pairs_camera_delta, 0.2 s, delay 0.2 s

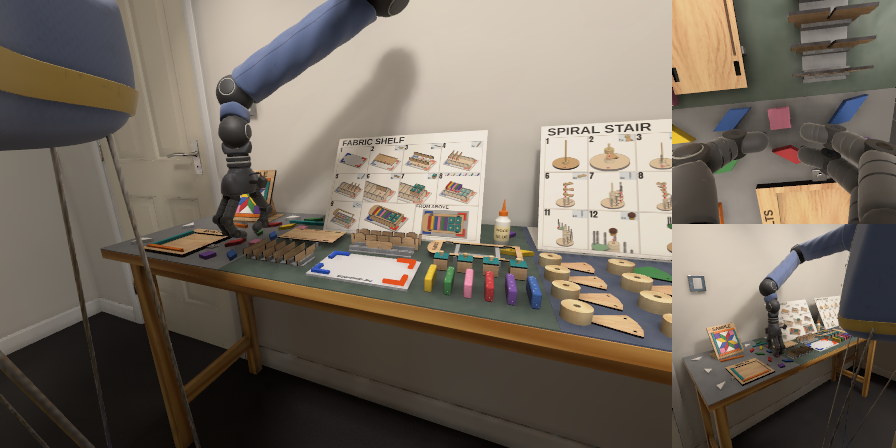R -237 26 812, 5 96 26, -57 24 -79, 35, tips 0 -29 159, 15 28 160, -15 28 160. Camera 254, -5 -96 -26

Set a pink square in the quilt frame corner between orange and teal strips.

position x=+16 y=+23 z=+1 rotation rx=-0.6 ry=-4.7 rz=-1.6 thumb thumb_x=+0 thumb_y=+0 thumb_z=+0 index index_x=+0 index_y=+0 index_z=+0 middle middle_x=+0 middle_y=+0 middle_z=+0
